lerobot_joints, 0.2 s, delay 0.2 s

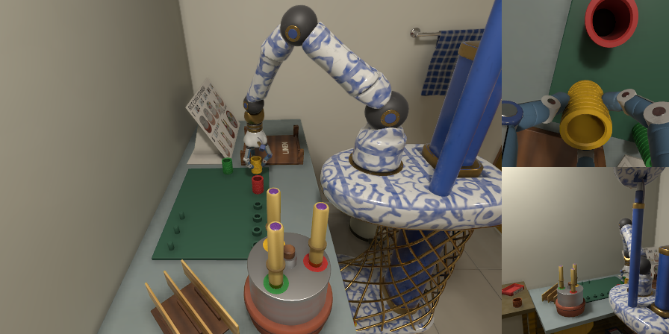R joints 8 43 -24 112 31 32 -41, 445 -195 85, 0 0 -100, 98 -20 0, 35, tips 0 -25 145, 22 13 146, -22 13 146. Torso joints 571. Camera 396 782 692, 6 -84 -54, -100 -4 -5
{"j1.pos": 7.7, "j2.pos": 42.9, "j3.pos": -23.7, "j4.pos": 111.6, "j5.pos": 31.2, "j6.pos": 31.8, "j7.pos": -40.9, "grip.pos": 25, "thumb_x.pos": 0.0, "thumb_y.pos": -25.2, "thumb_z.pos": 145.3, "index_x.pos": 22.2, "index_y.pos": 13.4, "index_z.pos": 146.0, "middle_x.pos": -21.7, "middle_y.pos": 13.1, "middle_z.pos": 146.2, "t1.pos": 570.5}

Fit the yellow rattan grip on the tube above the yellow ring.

{"j1.pos": -5.3, "j2.pos": 30.7, "j3.pos": -27.4, "j4.pos": 119.3, "j5.pos": 23.6, "j6.pos": 35.3, "j7.pos": -34.5, "grip.pos": 14, "thumb_x.pos": 0.0, "thumb_y.pos": 5.2, "thumb_z.pos": 128.2, "index_x.pos": -15.9, "index_y.pos": -8.6, "index_z.pos": 117.4, "middle_x.pos": 16.5, "middle_y.pos": -9.0, "middle_z.pos": 116.8, "t1.pos": 570.5}
